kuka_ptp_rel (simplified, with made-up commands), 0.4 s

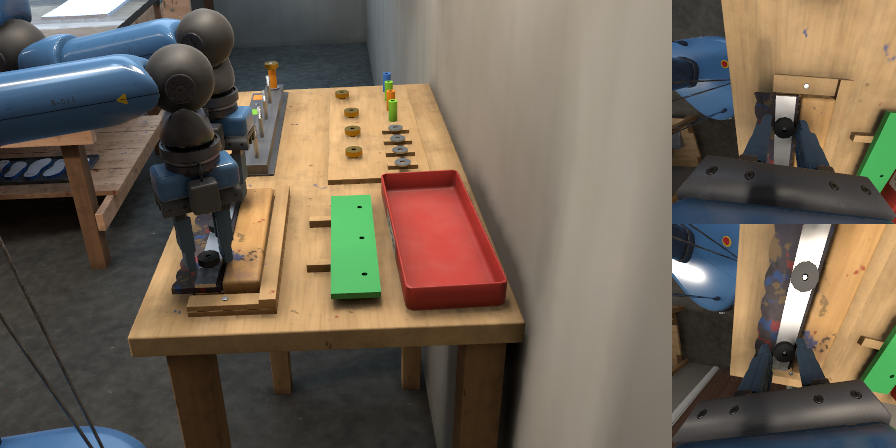R joints -32 25 68 0 -93 78, 511 55 49, 0 0 -100, 72 69 0, 35. L joints 1 2 100 0 -102 -78, 449 224 49, 0 0 -100, 97 23 0, 35. Torso joints 797. Base. Camera 928 -584 492, -31 82 -48, 94 33 -4

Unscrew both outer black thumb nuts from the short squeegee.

R: PTP_REL {A1 -0.06, A2 0.07, A3 -0.05, A4 -0.13, A5 -0.10, A6 50.22}
L: PTP_REL {A1 0.01, A2 -0.13, A3 0.15, A4 -0.02, A5 0.24, A6 -50.43}
